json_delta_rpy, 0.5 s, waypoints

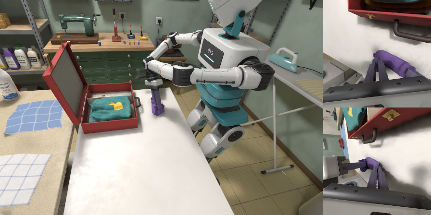R 389 -139 32, 2 80 -60, -18 -59 -79, 4. L 387 -25 44, -16 41 -90, 30 -85 -44, 9. Base. Camera 618 729 681, -24 -74 -63, -96 26 7

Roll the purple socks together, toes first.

{"right": {"position": {"x": 0.5, "y": -1.0, "z": -0.5}, "rotation": {"roll": 3.0, "pitch": -0.3, "yaw": -0.4}, "grip": 0.00}, "left": {"position": {"x": 0.4, "y": -0.4, "z": -7.7}, "rotation": {"roll": 2.0, "pitch": 0.7, "yaw": -2.7}, "grip": 0.06}, "base": {"forward": -0.1, "left": 0.0, "turn_left": 0.0}}
